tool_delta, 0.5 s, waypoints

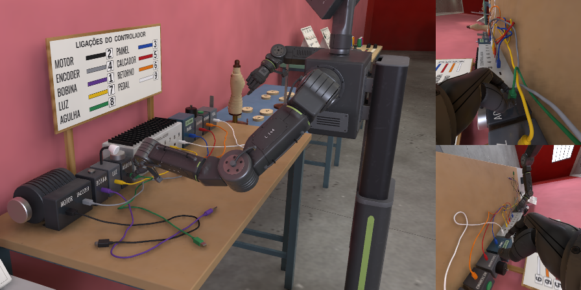R 147 428 1923, -55 81 17, -29 0 -96, 14, tips 12 21 104, 13 58 105, 6 36 62, -8 34 55, -18 33 50. L -263 605 1419, -64 72 27, -34 5 -94, 2, tips 13 -30 104, 13 -52 105, 5 -38 52, -9 -36 47, -18 -35 42. Base. Camera 652, 1 33 94, 100 -2 0

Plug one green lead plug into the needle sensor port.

R500500500500500500501t500500500i500499500m500500500r500500500l501500499 L498496499500500500498t501485495i503518493m500500500r501501500l500500500 B500500500
